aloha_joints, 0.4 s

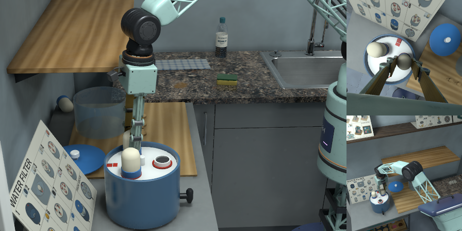R joints -26 45 77 -2 52 11, 886 407 209, 10 2 -99, 28 -96 1, 51. Torso joints 216. Camera 837 1749 946, -5 -89 -45, -100 5 0
[-0.453, 0.790, 1.347, -0.032, 0.905, 0.187, 0.29, 0.216]

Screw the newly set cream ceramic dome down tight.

[-0.473, 0.806, 1.314, -0.095, 0.955, 0.819, 0.23, 0.216]
